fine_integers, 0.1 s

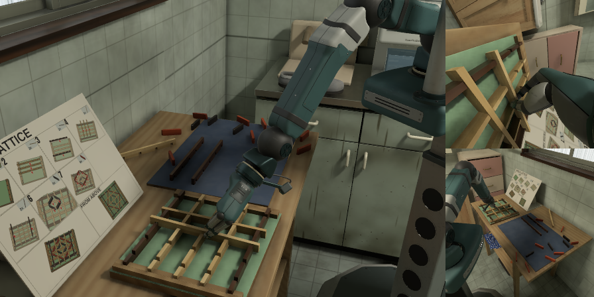R 37 718 49, 43 38 -82, -63 77 2, 0, tips 16 38 124, 16 56 125, 6 42 63. Base. Camera -665 1122 662, 76 -47 -45, -52 -85 1
3735,71836,4855,-8544,24150,3007,0,1601,3805,12415,1607,5605,12512,583,4170,6291,0,0,0

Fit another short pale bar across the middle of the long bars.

3732,71840,4916,-8547,24148,3020,0,1625,4800,12066,1791,4677,12149,590,4149,6224,-1,0,0
